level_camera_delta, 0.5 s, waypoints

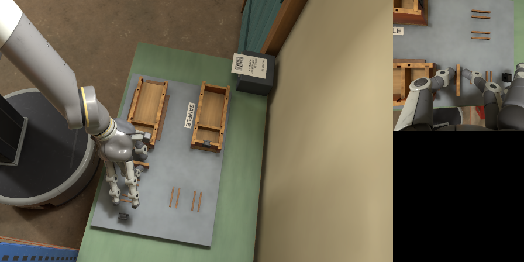R -78 900 261, 40 90 -16, -20 -8 -98, 16, tips 0 -21 176, 30 124 157, 0 18 178, -30 123 159. Base. Camera 969, 9 93 37, 100 -9 0

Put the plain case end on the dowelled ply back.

R500512500500500500485t500508498i500496503m500489497r500499500
